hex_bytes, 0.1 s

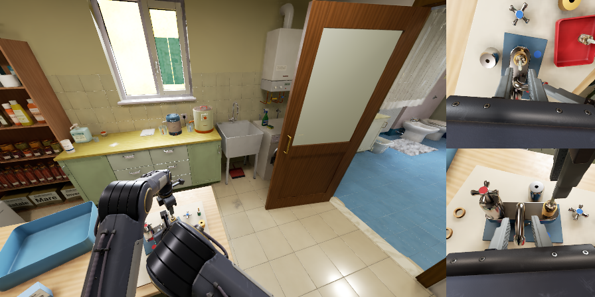R -283 695 423, -51 64 58, 75 0 66, 34. L -273 671 506, 0 100 0, 64 0 -77, 23. Base. Camera 823, 0 51 86, 100 0 0

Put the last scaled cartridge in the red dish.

7F3801854800800800B0E8087FA80D800800800C9A800800800
